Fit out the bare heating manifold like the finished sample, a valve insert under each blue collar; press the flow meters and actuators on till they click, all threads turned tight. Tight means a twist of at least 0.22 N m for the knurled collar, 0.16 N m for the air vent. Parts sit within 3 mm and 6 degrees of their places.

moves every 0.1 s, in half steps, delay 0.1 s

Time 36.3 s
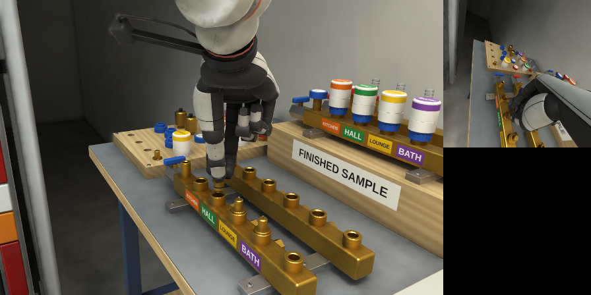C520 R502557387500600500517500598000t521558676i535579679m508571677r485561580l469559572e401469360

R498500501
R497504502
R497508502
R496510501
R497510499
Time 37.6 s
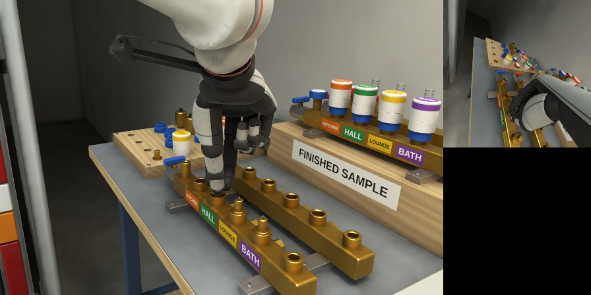C520 R501563387500600500518500598000t521557676i535578679m508571676r485561580l469559572e402469360

R498498501t502511497
hold
R498500501
hold
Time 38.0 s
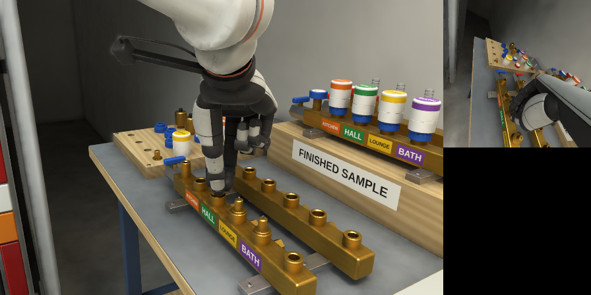C520 R501562387500600500517500598000t521558676i535579678m508571677r485561580l469559572e402469360

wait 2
Rt502509497i498494498m500499499l500500501
Rt501501499i499500499m500506500r500500504l501498505
Rt501491500i500506499m500514501r501495507l502496507
Rt501487501i500509500m501516502r500497512l501497510
Rt501487501i500508500m501514502
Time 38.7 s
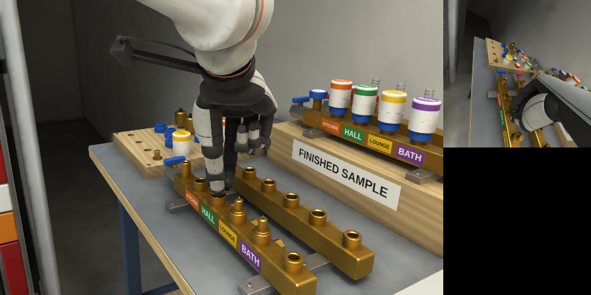C520 R501563387500600500517500598002t521555676i534581678m508576676r486559584l469557577e402469360

Rt500494501i499504501m500506501r500500506
Rt500499500i499501500m500501500l501500502
Rl501500501
R497492499
